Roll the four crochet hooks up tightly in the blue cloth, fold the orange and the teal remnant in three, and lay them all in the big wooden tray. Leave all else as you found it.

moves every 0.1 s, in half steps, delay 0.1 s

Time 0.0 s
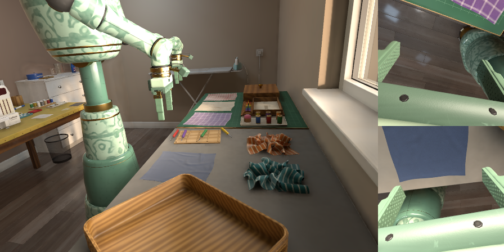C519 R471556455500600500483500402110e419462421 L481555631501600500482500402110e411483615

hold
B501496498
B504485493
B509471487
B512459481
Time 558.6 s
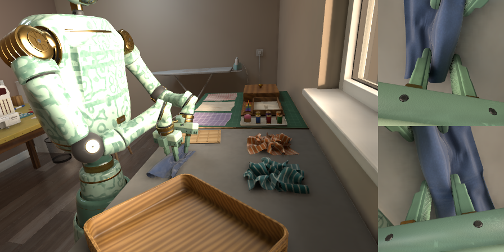C519 R470610476509599514584500446028e413566418 L480609489481594471417500555026e454560567

hold
hold
hold
hold
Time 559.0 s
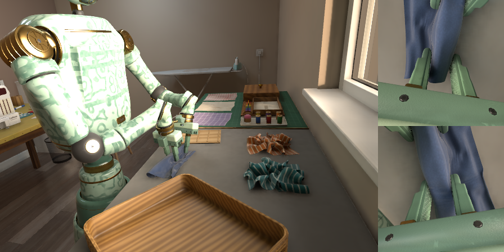C519 R470610476509599514584500446028e413566418 L480609489481594471417500555026e454560567

hold
hold
hold
hold
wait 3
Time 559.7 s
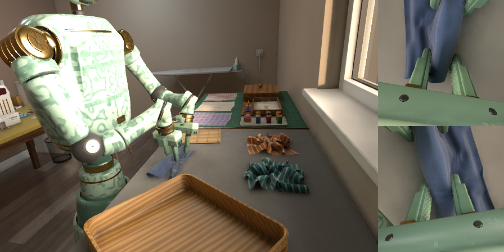C519 R470610476509599514584500446028e413566418 L480609489481594471417500555026e454560567

R500498500502502499500 L498498501
R500494500 L500492500502502499500
R502488499 L502486499
R503478498 L502480499
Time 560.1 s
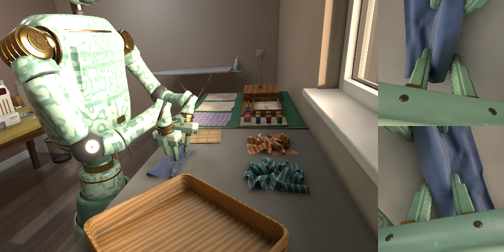C519 R470609476509598515584500445028e413566418 L480609489481594472417500556026e454559567

R501472497 L502474499
R496468498501500502500 L496470498501498502500
R493468497501498502500 L492468498501494502500
R492468495501496502500 L489468498501494502500e505496504
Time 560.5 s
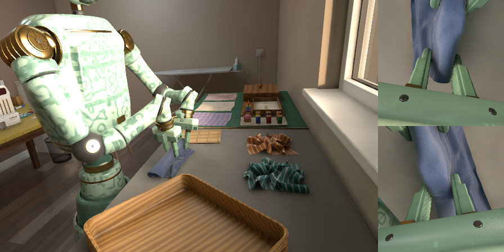C519 R470604475509598515584501446028e414565418 L480603489481594472417499555026e457558568

R488472496502494503500 L485472498502494503500e506498501
R486476497502494503500 L485476498502494503500
R486480497502494503500 L483480499502494503500
R483482499502492503500 L479482501500494504500
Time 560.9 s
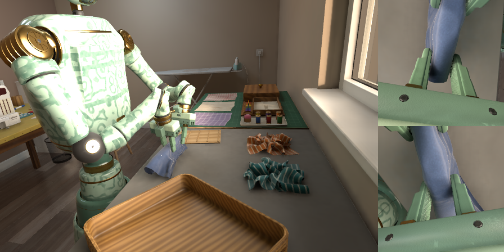C519 R468598474507598517586503449028e414565417 L477597489480594473414497551026e458557569

R480484498503492505500e494502499 L475484502500492504500
R477486501503492505500 L472486501502492506500
R475488502503492505500 L471488502503492505500
R473490503502492506500 L469490503503492505500
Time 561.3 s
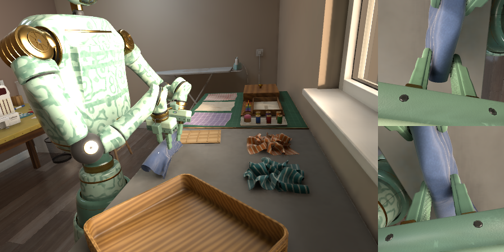C519 R464594474503598519589506454027e413566416 L472594489479594473411493546026e458556570

R471490502502492506500 L467492504502494506500
R471494502503492505500 L467494504502494506500
R473496503503492505500 L469496503502492506500
R473498503503494505500 L469498503503494505500e484506505
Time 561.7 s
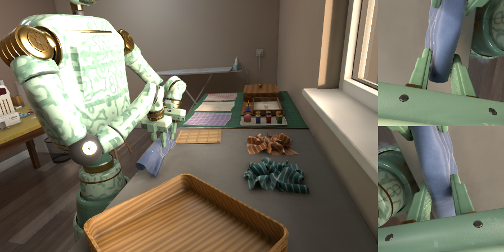C519 R458593474498598521591511460027e413566414 L465592490477593473409489541026e458555572

R473498503502494503500 L470498505502494503500e484506505
R472500504500494504500 L469500503500494504500
R472500504500494504500 L470500505500496504500
R476498503502496503500e504496483 L474500504500496504500
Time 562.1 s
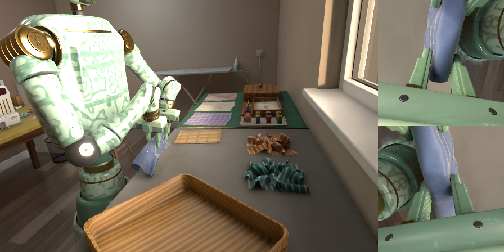C519 R452593475493597521592514464027e411566413 L459592491475593473408485536026e455556574

R481500503502496503500e507494481 L476500503502496503500
R485500502 L482500502
R489498502501498502500 L487500501501498502500
R494498502
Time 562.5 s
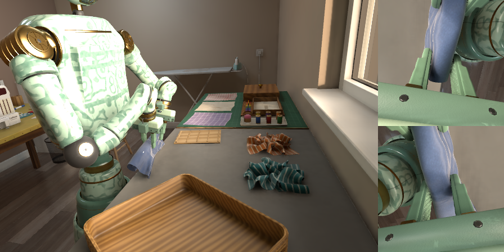C519 R448593476491597522593516467027e412565410 L454592491474593474407483533026e453557575

hold
hold
hold
hold
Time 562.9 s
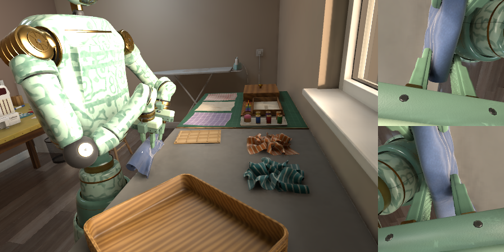C519 R447593476490597522593517468027e411565409 L453592491473593474407482532026e453557575

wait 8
L498498501500500500497
hold
hold
hold
hold
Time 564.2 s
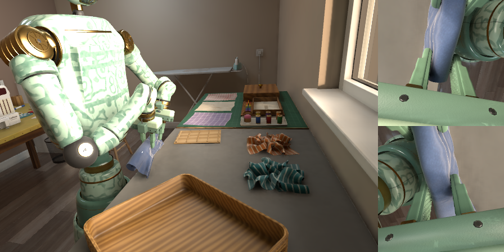C519 R447593476490597522593517468027e411565409 L453592492473593474407482532026e453557575

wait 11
L500500500
hold
hold
hold
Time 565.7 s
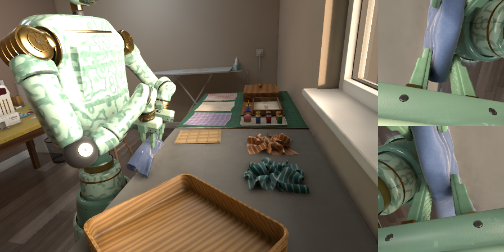C519 R447593476490597522593517468027e411565409 L453592492473593474407482532026e453557575

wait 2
R498502501501500502500 L500504500
R500506500500500504500 L499508498499500503500
R500510500502498506500 L501512497500500504500
R502514499503498508500 L502514499502500506500
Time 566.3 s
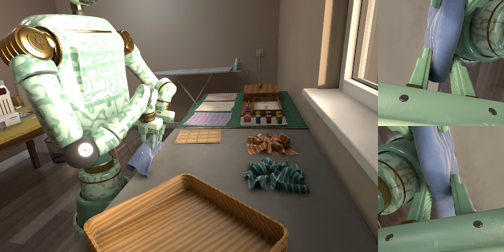C519 R447594476488597523593519468027e411565410 L453593491472592474407481532026e452557575

R502514499503500508500 L503516498502500506500
R503514498502500506500 L505514497502500506500
R506514498 L506514498
R508514497 L508514497
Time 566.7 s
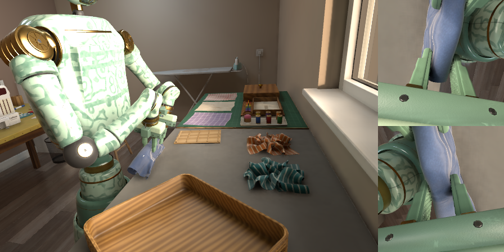C519 R448597475483596524592524469027e411565410 L454597491467591475408476532025e453558574

R510514496499500498500 L510514496499500498500
R510514496500500496500 L511514495498500497500
R511512495498500494500 L514512496498500494500
R514510496498500494500 L514510496497500492500
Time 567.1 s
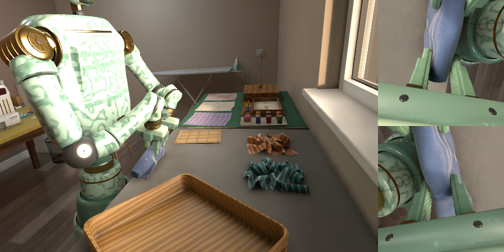C519 R450600475485596524592522469027e410566411 L456600490468591474408477533025e452558573

R516510495497500492500e492504510 L516512495496500490500e485508495
R517512494496500490500 L517512494496500490500e484510493
R516510495495498489500 L516510495497500488500
R516508495497498488500 L516508495497500488500
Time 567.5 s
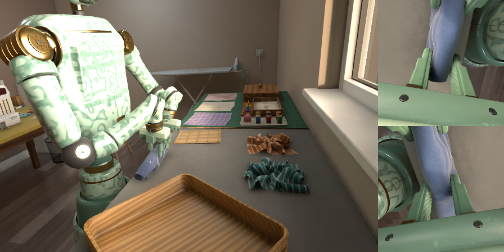C519 R454603473490597522593516468027e408567413 L460603489474593472407484533025e449560572

R514506496497500488500 L514506496497500488500
R511506495496500486500 L511506495496500486500
R510506496496500486500 L511506495494500487500
R510504496496500486500 L510504496494500487500
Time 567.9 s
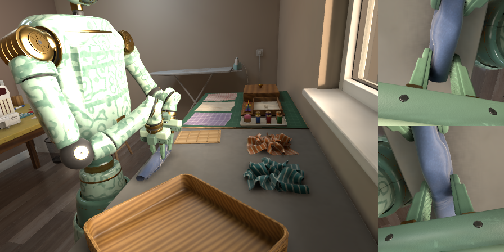C519 R457605472500598519595506468027e407567413 L463604488483594470406494533025e447561572

R510504496494500487500 L510504496496500486500
R510504496495500489500 L508504497496500486500
R508504497497500488500 L508504497496500486500
R506502498496500486500 L508504497494500487500
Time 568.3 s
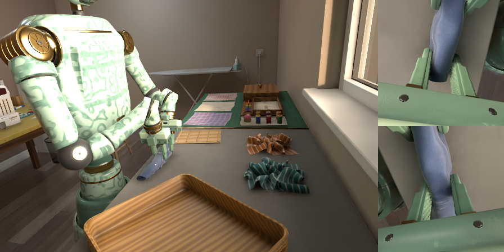C519 R459606472509598515595497468027e406568412 L465605487492594466406504533025e444561573

R503502498497500488500 L505502497495500489500
R504500500496500490500 L503500498496500490500
R502500499497500492500 L502500499497500492500
R502500499 L500500500498500494500
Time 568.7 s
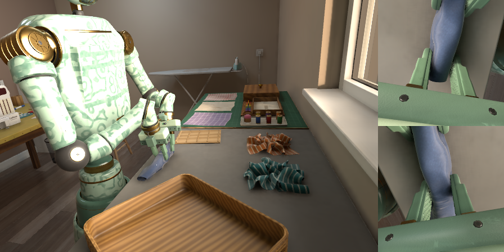C519 R460606471517598513594488468027e404568411 L466606487499593464406512533025e442562574

R500500500499498498500
hold
hold
hold
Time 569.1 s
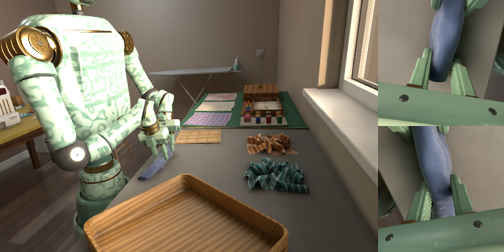C519 R460606471518598512594486469027e404568411 L466606487501593463407514533025e441562575

hold
hold
hold
hold
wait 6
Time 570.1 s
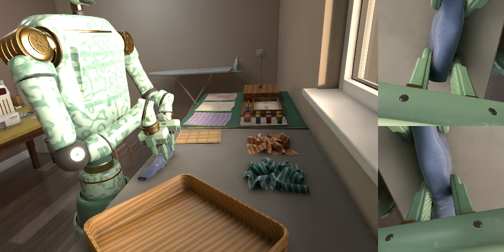C519 R460606471518598512594486468027e404568411 L466606487501593463407514533025e441562575

hold
hold
hold
hold
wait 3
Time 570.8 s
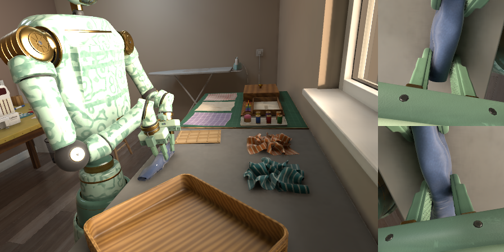C519 R460606471518598512594486468027e404568411 L466606487501593463407514533025e441562575

hold
hold
hold
hold
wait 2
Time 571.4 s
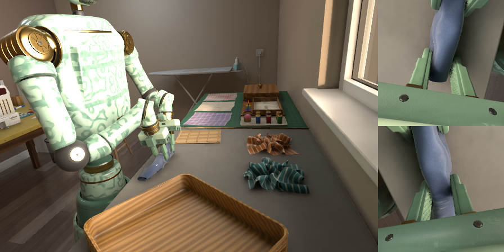C519 R460606471518598512594486468027e404568411 L466606487501593463407514533025e441562575

hold
hold
hold
hold
hold
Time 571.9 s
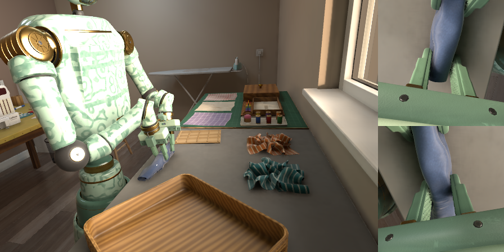C519 R460606471518598512594486468027e404568411 L466606487501593463407514533025e441562575

hold
hold
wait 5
R502498499501500497500 L502500499499500498500
R503500498500500496500 L504500500500500496500
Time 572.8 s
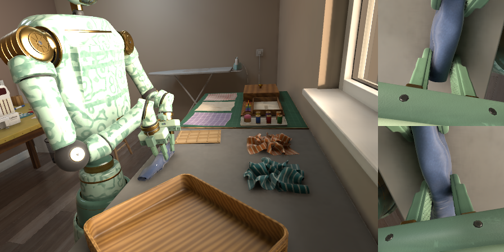C519 R460606471518598512594486468027e404568411 L466606487501593463407514533025e441562575

R506500498498500494500 L506500498498500494500
R508500497497500492500 L508502497497500492500
R510500496496500490500 L511502498497500492500
R510502496496498490500 L511502498497500492500
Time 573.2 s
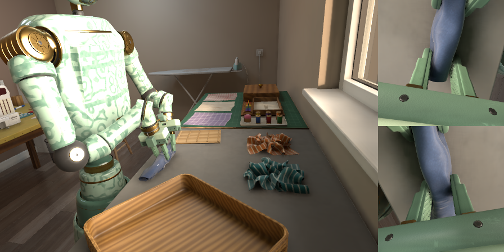C519 R462607471523597511593481468027e404568410 L468606486506592462407519532025e440562575

R510502496497498492500 L511502498496500490500
R508502497497500492500 L510502496498500489500
R508502497497500492500 L508502497499500491500
R506502498497500492500 L506502498497500492500
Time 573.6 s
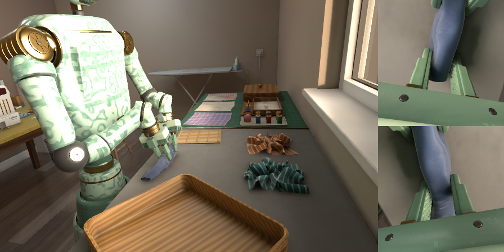C519 R464607470529595508592475469027e404567409 L470607486511591461409525532025e439562575

R503502498498498494500 L503502498
R502502499500498496500 L502502499498500497500e490502499
R502500499 L502500499
hold
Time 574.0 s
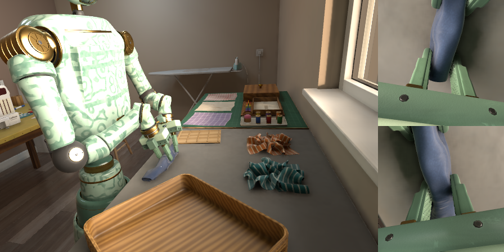C519 R465608470533594508591471470027e404567408 L471607485514590459409528531025e438562575

hold
hold
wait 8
R500500500499500503500 L502500499500502500500
R500500500500500504500 L502500499502502503500
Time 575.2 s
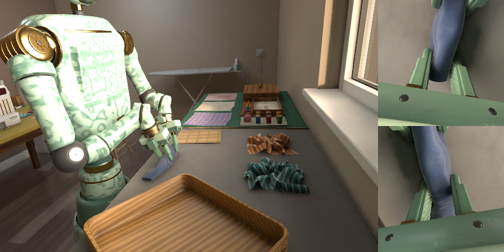C519 R465608470533594508591471470027e404567408 L471607485514590459409528531025e437562575

R500500500502500506500 L502500499503500505500
R502500499503500508500 L502500499502500506500
R502500499503500508500 L502502499503500508500
R502500499503500508500 L503502501503500508500
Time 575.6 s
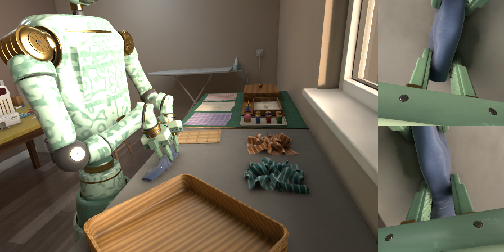C519 R466608469528596509592476469027e405567409 L471608485510591461408524532025e439562574

R502500499503500508500 L502500499503502508500
R500502500503500508500 L502500499503502508500
R500502500504500510500 L502502499503500508500
R500502500504500510500 L500502500503500508500
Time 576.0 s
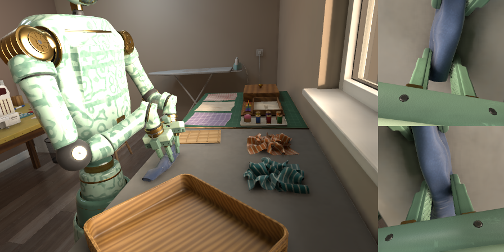C519 R466608469522597511593483468027e406567410 L472608485504593463407517533025e442562573

R500502500503498508500 L500502500503500508500
R500500500502498506500 L500500500503500505500
R500500500 L500500500502500503500
R500500500501500502500 L500500500
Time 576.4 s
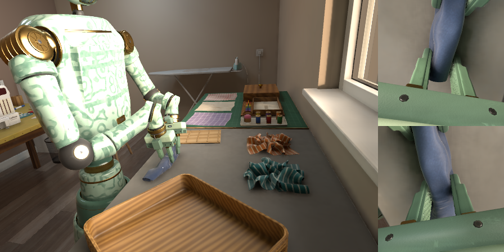C519 R466609469516598513594488468027e408566410 L472608485500594465406512533025e444562571

hold
L500500500500500500500
hold
hold
